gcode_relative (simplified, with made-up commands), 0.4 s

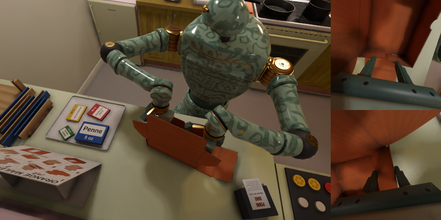R 554 -100 56, 27 7 -96, 4 -100 -7, 47. L 535 106 78, -1 0 -100, -100 -4 1, 53. Base. Camera 852 74 711, -52 -25 -82, -48 88 4

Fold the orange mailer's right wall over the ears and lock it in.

T1 G91 G1 X8.0 Y-1.2 Z-6.7 A-2.4 B-9.5 C-0.6 S41.0
T2 G91 G1 X0.0 Y0.0 Z0.0 A0.0 B0.0 C0.0 S55.0
